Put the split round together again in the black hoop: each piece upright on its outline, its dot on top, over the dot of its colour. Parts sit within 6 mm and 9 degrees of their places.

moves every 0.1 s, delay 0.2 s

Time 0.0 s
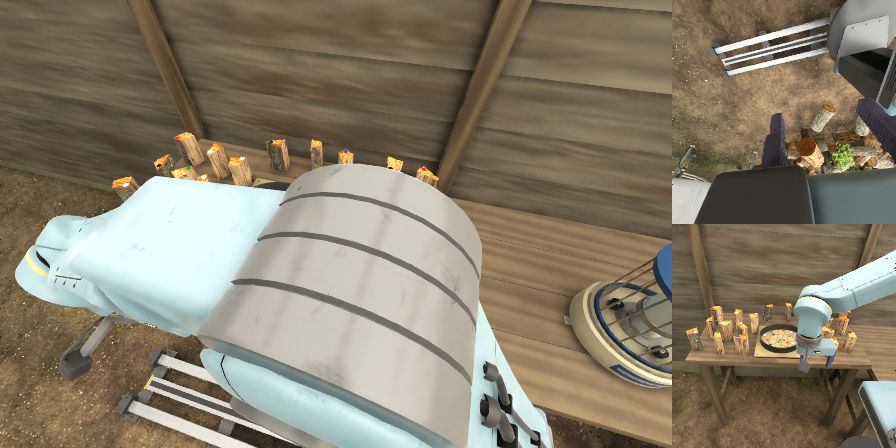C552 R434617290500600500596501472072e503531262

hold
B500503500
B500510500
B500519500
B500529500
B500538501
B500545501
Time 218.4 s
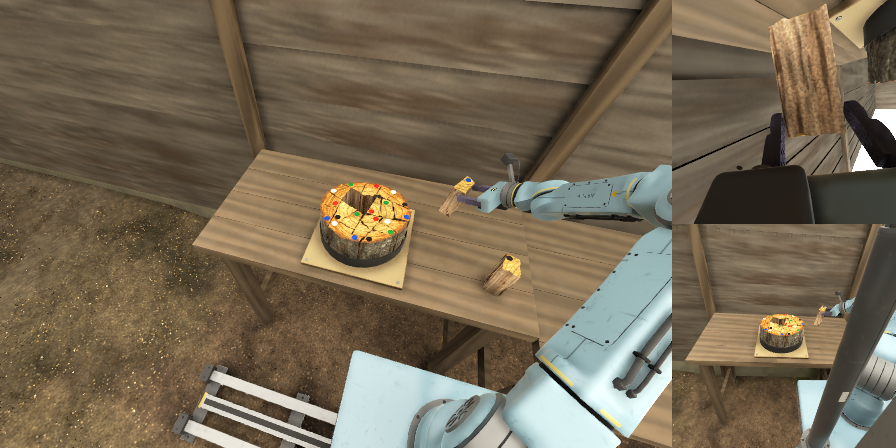C552 R601647397442544569424502434059e622569304

R483498494509481511500
R483498494508481512500
R482499493507482512500
R480503492506481513500
R482510493505483512500
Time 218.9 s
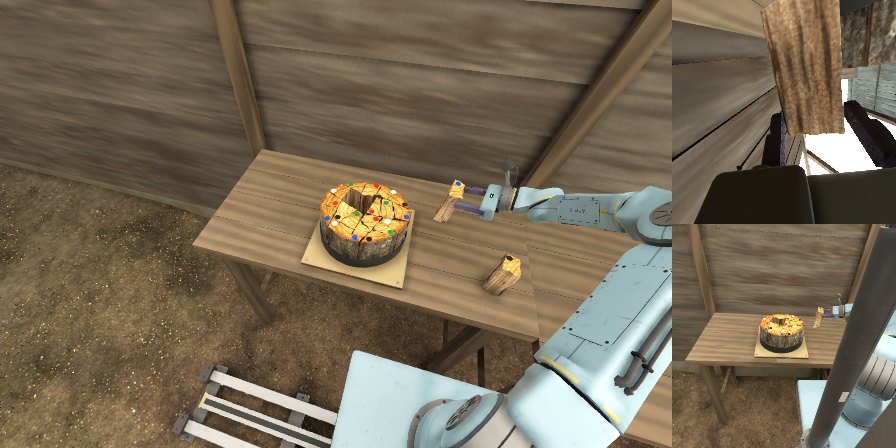C552 R592646394414519547452501412059e629585307

R488520495504486510500
R494525497502491507500
R497521498
R499512500
R500504500500500500500
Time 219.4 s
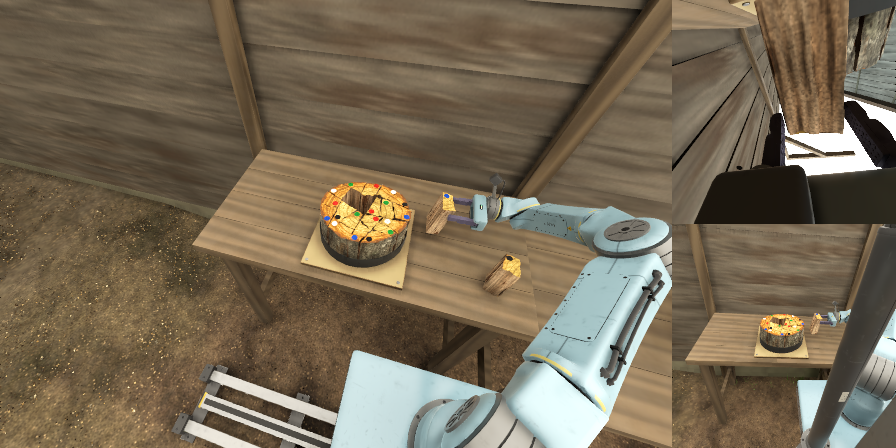C552 R586655391404503528472501404059e629603313

R500501500
R500499500500500500490
hold
hold
hold
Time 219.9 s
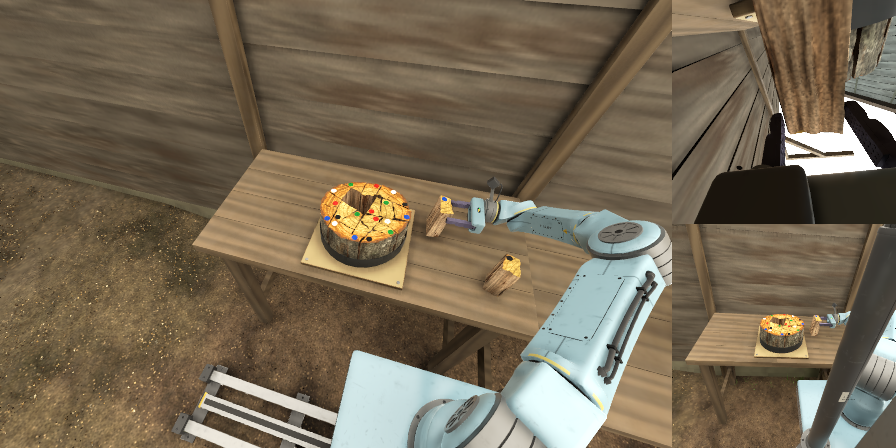C552 R586657391404503528472501404059e629605314

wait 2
R501501499499500497500
R502503499498500494500
R502504499498500493500
R502505499499500494500
R501504499
R500503499
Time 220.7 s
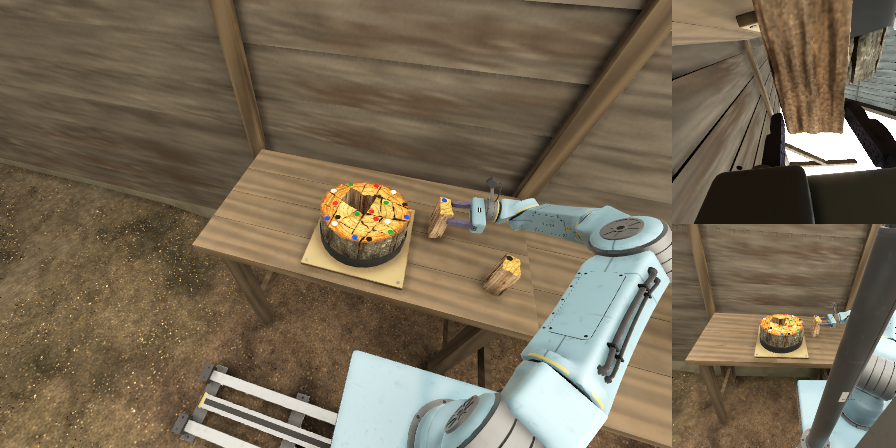C552 R587659391405512528472502404059e628602314

R500502500
R500502500
hold
R500502500500500499511
hold
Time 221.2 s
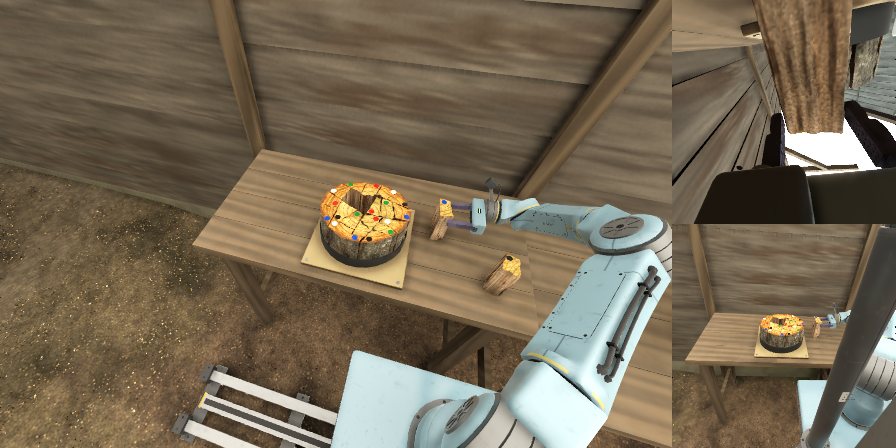C552 R587660391405513528472501404059e628602314

hold
hold
hold
hold
R504498499
R509495499
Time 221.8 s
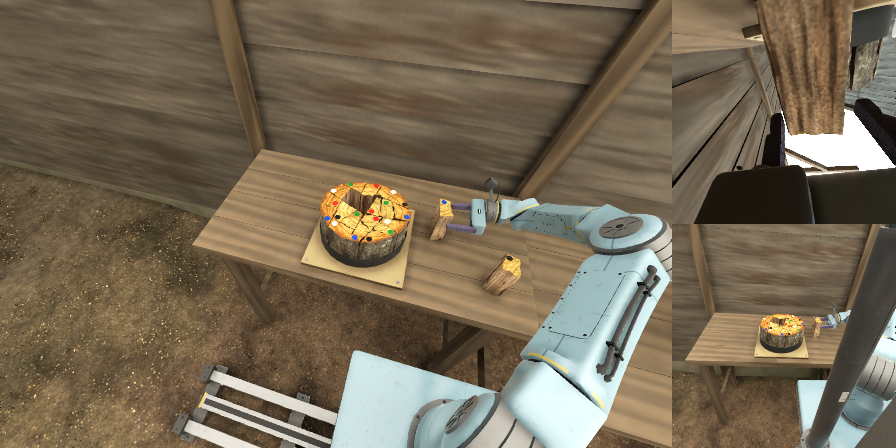C552 R587660391405514528472502404070e628602314

R508484500
R503473501
R500466500
R500467500500501499492
R500476502497509491500e495459487
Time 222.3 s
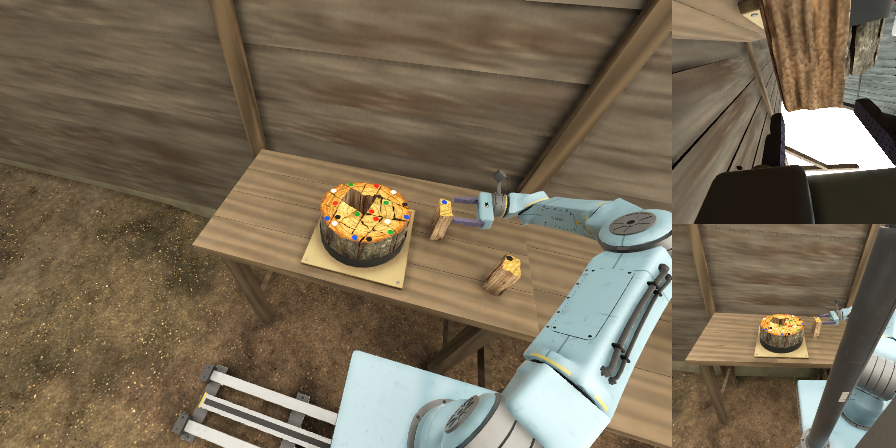C552 R590652391405514528472502404070e628597313

R500486503493519483488
R501493502489524479500
R503498502486527478496
R503499501483528477500
R503500498479530478495
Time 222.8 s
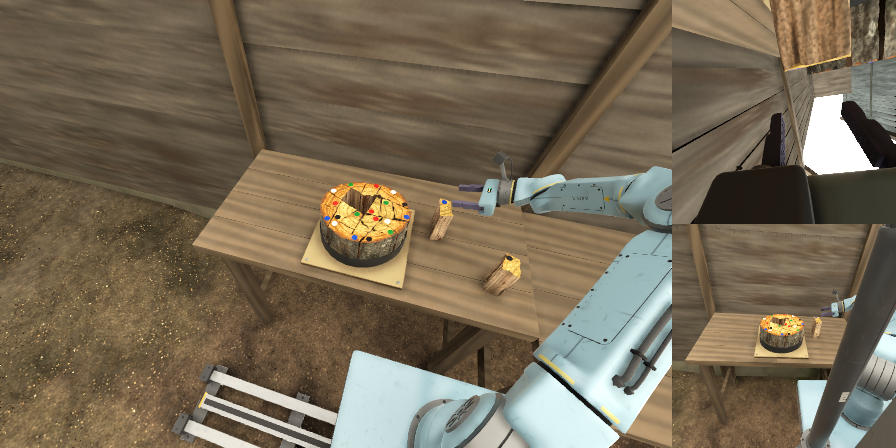C552 R590642392423541550446500416056e622572306

R502500498480527482500
R501501498483521487500
R500502497484518490500
R499502497485517492496
R499502497485517493500
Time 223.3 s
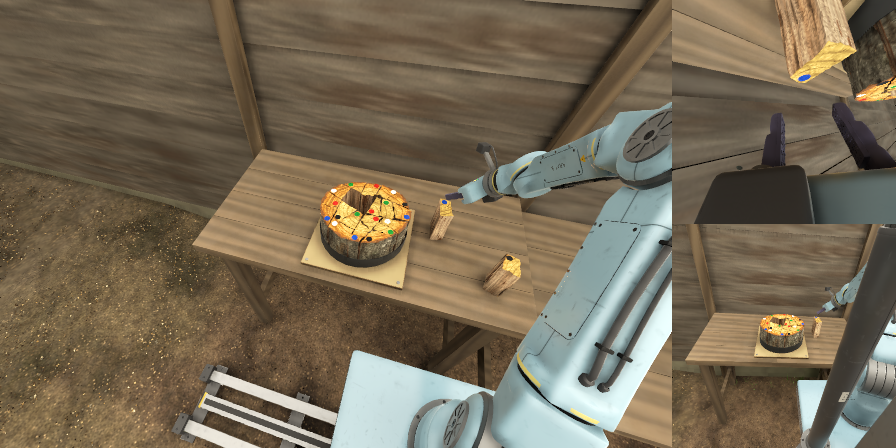C552 R591642391469578554413500451049e593546307

R499502497484516494500
R498502496484516495500
R497503495482518496500
R496504494478522497500
R495505493476524498500
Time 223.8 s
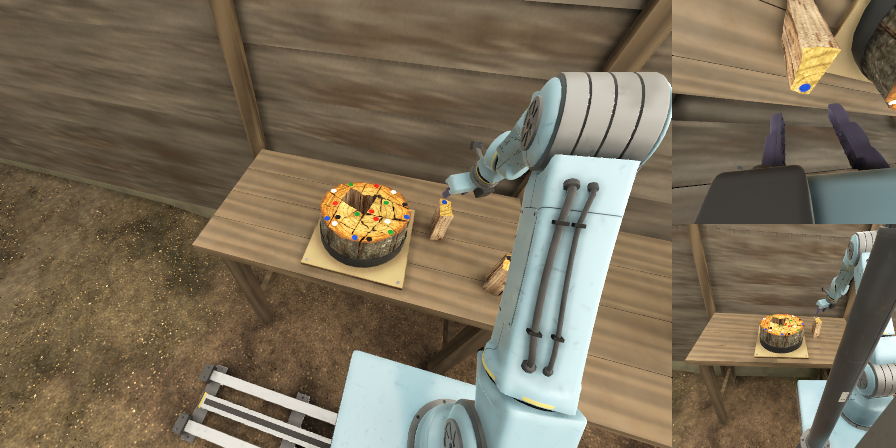C552 R590643389493593535402499481045e566543315

R496507493479521499500
R497508495485515500500
R498506497492508500500
hold
hold
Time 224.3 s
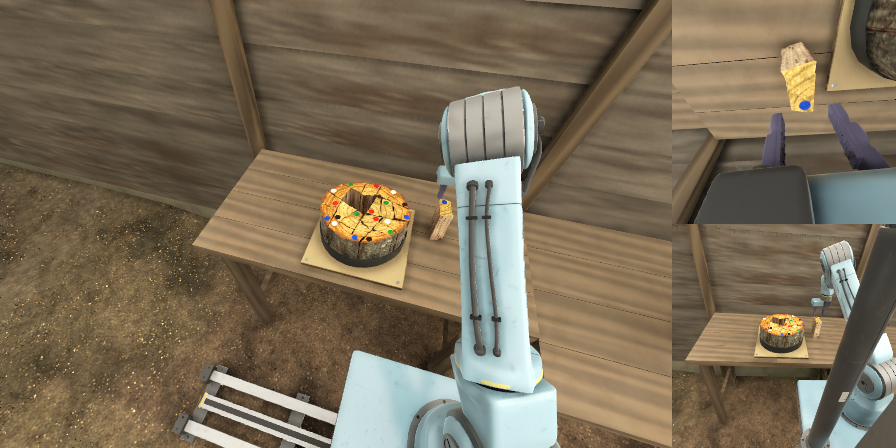C552 R588646385501600501402501517045e548555326

hold
hold
R500506500500502501500
R500513500500503501500
R500517500
R500517500
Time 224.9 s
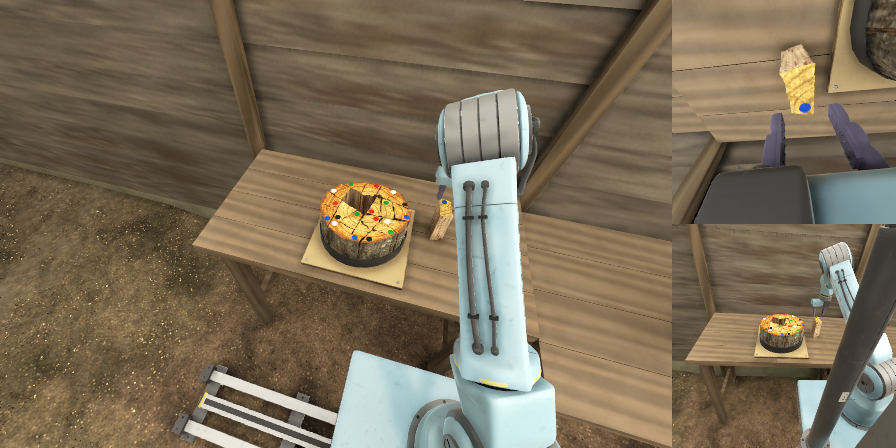C552 R588648385500600501402500519045e548556328

R500512500
R499508500
R498504500
R497502500
hold
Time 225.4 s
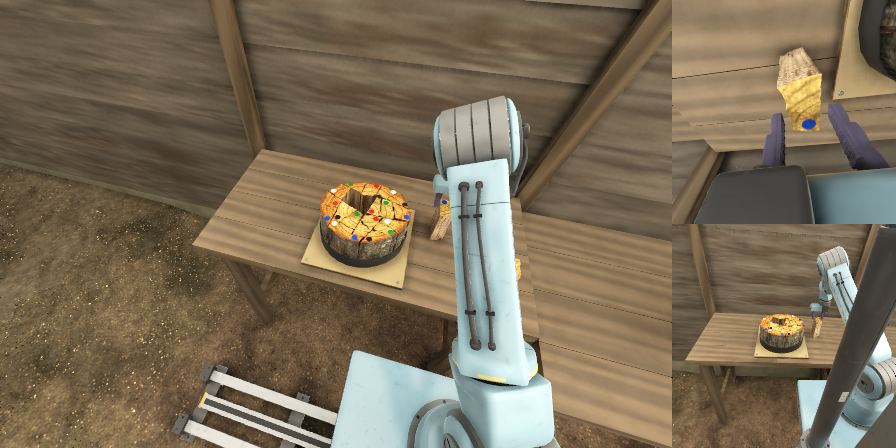C552 R588655386500600500402500520045e548559330

hold
R500500500500501500460
R500500500500501500460
R500500500500500500460
R500500500500499500465
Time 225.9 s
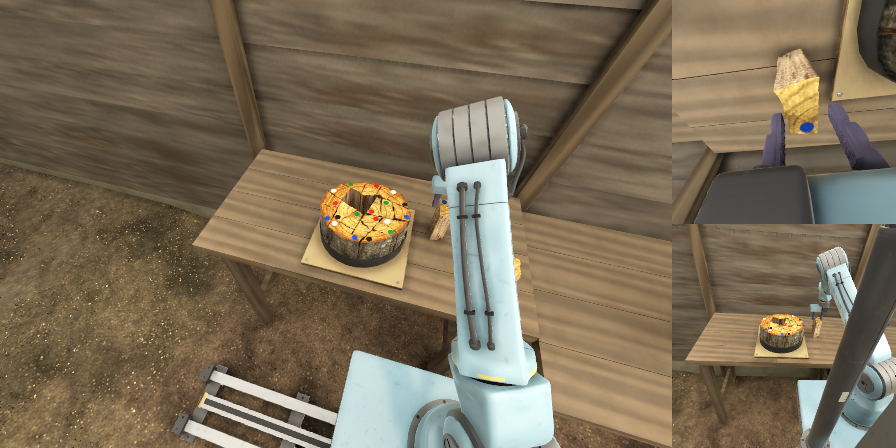C552 R587655386500600501402500521040e548559330

hold
hold
R501492500
R501482500
R499467500
